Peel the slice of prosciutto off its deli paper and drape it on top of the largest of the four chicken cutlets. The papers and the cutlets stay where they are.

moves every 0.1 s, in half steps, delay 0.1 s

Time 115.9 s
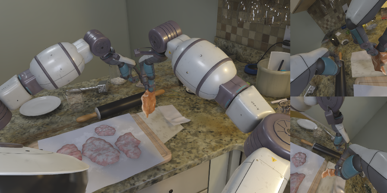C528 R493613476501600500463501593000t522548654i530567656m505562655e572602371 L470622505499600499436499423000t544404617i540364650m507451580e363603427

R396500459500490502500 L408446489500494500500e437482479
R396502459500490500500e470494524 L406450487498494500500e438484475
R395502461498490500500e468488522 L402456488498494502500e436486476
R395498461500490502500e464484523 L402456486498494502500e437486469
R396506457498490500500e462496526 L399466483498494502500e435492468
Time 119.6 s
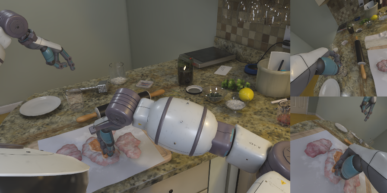C528 R461648426500600500445500583000t522548654i530567656m505562655e581620365 L402601495497600498448497415000t544404617i540364650m507451580e320601404

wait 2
R498494500
R496488501
R494480499e496480503 L498498500
R489476498
R485472495 L500500498
R480474492
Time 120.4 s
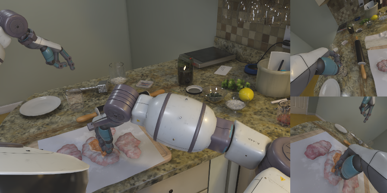C528 R459644426500600500445500583000t522548654i530567656m505562655e580616367 L402601495497600498448497415000t544404617i540364650m507451580e320601404

R478476494
R478480494
R482486493
R487490494 L500498500
R493496497
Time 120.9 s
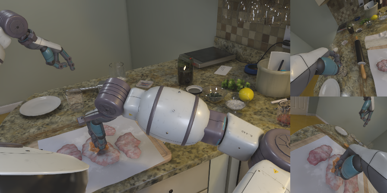C528 R454639424500600500445500583000t522548654i530567656m505562655e576613370 L402601495497600498448497415000t544404617i540364650m507451580e320601404

hold
R500500500
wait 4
R502498498
hold
hold
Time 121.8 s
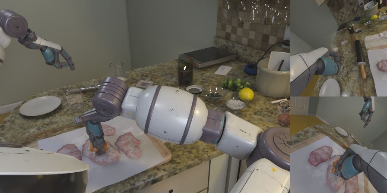C528 R453638424500600500445500583000t522548654i530567656m505562655e576613370 L402601495497600498448497415000t544404617i540364650m507451580e320601404

hold
R502506498
R505512493
R508516490
R510518488
